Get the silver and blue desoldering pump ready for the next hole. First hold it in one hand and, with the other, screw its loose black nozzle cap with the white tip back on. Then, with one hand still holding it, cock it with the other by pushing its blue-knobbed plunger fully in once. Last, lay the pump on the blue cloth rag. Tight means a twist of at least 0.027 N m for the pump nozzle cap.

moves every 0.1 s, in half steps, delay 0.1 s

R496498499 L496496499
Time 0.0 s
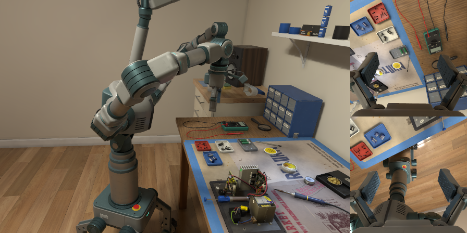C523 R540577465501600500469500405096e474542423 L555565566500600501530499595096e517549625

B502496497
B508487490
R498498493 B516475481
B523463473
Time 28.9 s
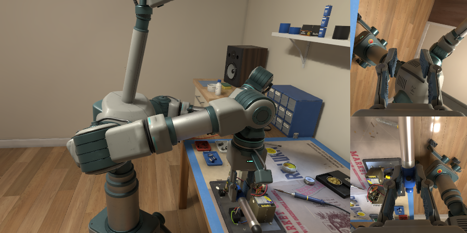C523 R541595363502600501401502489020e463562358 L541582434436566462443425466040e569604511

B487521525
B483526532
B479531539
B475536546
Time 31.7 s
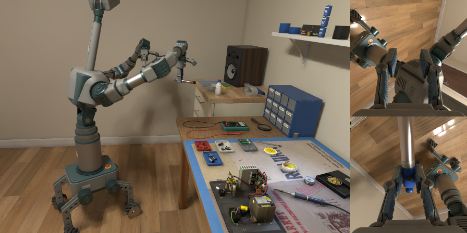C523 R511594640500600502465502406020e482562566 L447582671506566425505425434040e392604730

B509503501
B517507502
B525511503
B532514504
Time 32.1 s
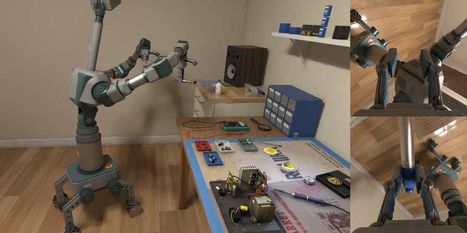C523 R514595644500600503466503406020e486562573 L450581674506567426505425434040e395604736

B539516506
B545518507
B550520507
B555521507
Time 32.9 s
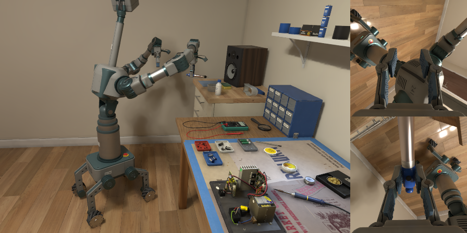C523 R536595688500600502470502405020e510562614 L471582716509566426508425434040e413604773

B563526509
B562526509
B560524509
B556523508
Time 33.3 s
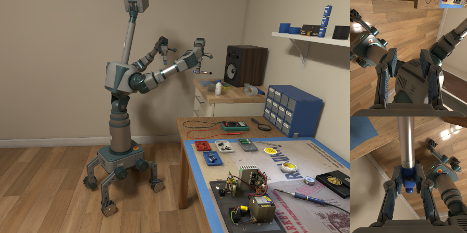C523 R550595719500600502472502404020e526562644 L484582745511566426510425435040e424604800

B551521507
B547519507
B541516507
B534513505
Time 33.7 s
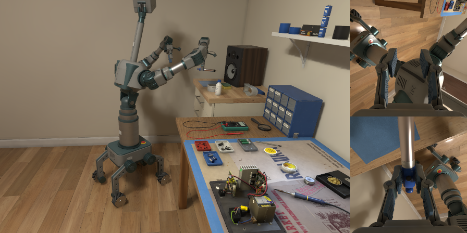C523 R561594745500600502475502403020e539562669 L494582769513566426511425435040e434604823

B527511504
B519508503
B511504501
hold
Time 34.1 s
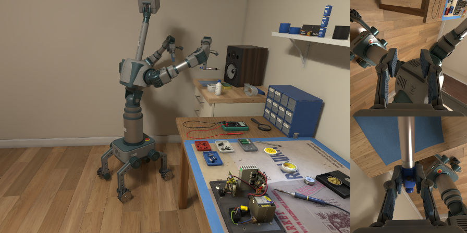C523 R567595759499600502476502403020e546562682 L500582783514566426512425435040e438604835

hold
hold
hold
hold
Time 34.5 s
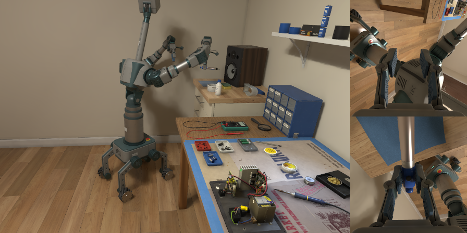C523 R567594759500600502476502403020e546562683 L500581783514566426512425435040e439604836

hold
hold
R501514501500498500500
R509536506500496500500
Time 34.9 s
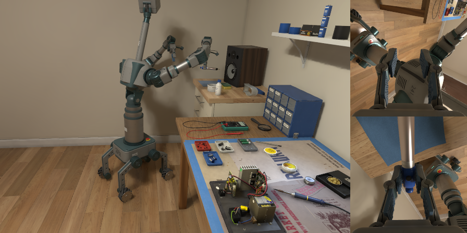C523 R567595759499600502476502403020e546562683 L500582783514566426512425435040e439604836

R517560511497494500500
R520576514497494500500
R516580512499494499500
R511572508500496500500
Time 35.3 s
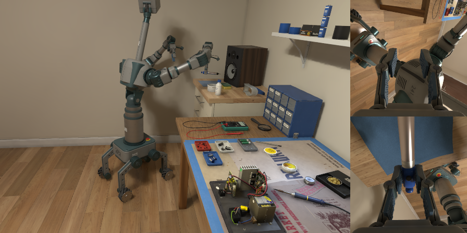C523 R571608761499600500480500402020e549568685 L500582783514566426512425435040e439604836

R504558504
R500546500e506518503
R497530497
R497512497
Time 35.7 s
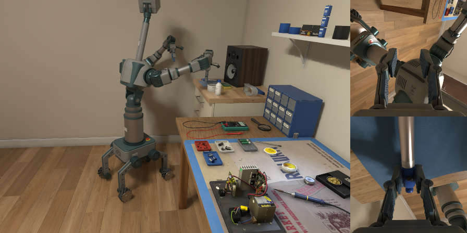C523 R573622763499600500481500402020e551574685 L500582783514566426512425435040e439604836

R499504499
R497498500
hold
hold
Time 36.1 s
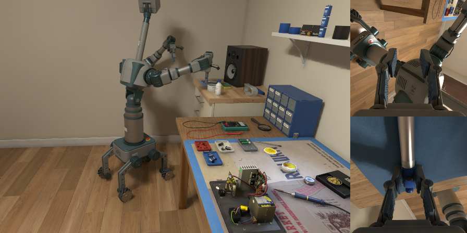C523 R573625763499600500481500402020e552575685 L500582783514566426512425435040e439604836

hold
hold
R497494500
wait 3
R497498500
R496500499
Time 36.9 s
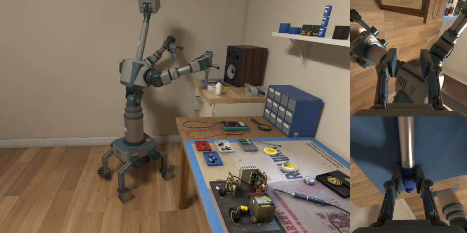C523 R573624763499600500481500402020e552575685 L500582783514566426512425435040e439604836

R496502499
R499502499
R499502499
R497502500
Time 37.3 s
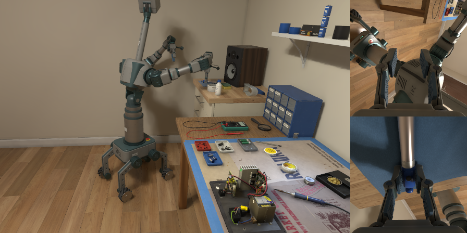C523 R573625763499600500481500402020e552575685 L500582783514566426512425435040e439604836

R496502499
R496502499
R497496500
hold
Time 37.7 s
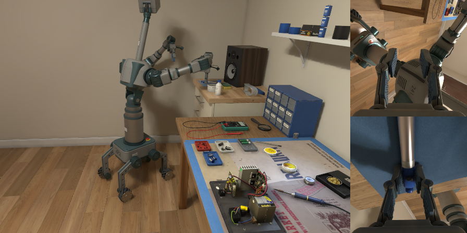C523 R573626763499600500481500402020e552575685 L500582783514566426512425435040e439604836

hold
hold
hold
hold
R499496499500498500510
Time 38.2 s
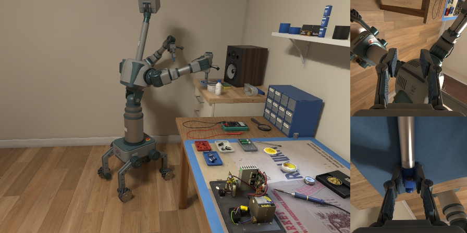C523 R573626763499600500481500402020e552575685 L500582783514566426512425435040e439604836

hold
hold
R496498499
R496494499
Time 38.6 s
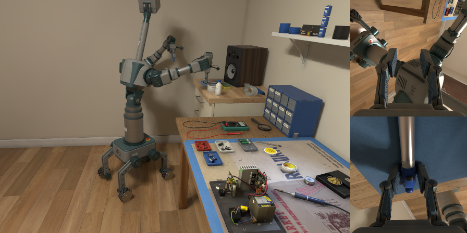C523 R573626763499600500482500402031e552575685 L500582783514566426512425435040e439604836

R499484499
R497468500500500500504
R493448502
R487428502501500499518
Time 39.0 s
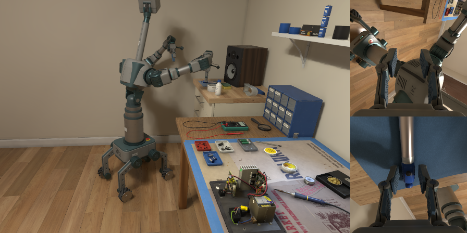C523 R573621763498600500482500402035e551574685 L500582783514566426512425435040e439604836

R476416502
R470416505499502499517
R473434505
R483458503
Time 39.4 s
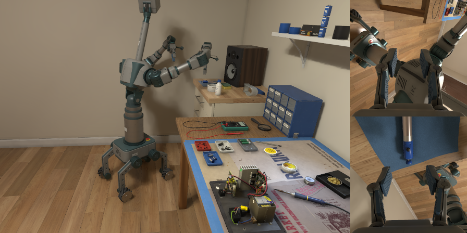C523 R568604764499600500482500402060e548567687 L500582783514566426512425435040e439604836

R492480500
hold
hold
R499496499
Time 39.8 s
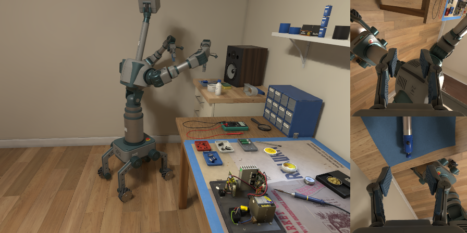C523 R567601764499600500481500402060e547565688 L500582783514566426512425435040e439604836

hold
hold
hold
hold
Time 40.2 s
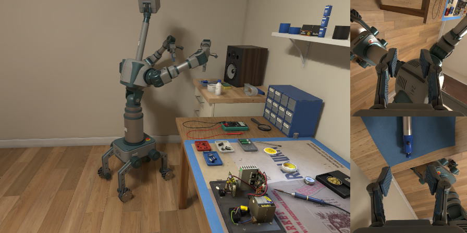C523 R567601764499600500482500402060e547565688 L500582783514566426512425435040e439604836

hold
hold
hold
hold
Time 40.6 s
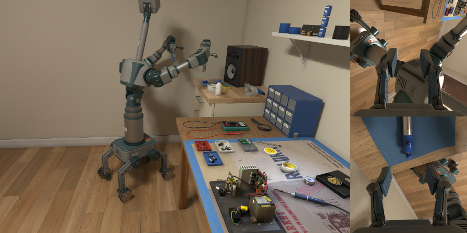C523 R567601764499600500482500402060e547565688 L500582783514566426512425435040e439604836

done
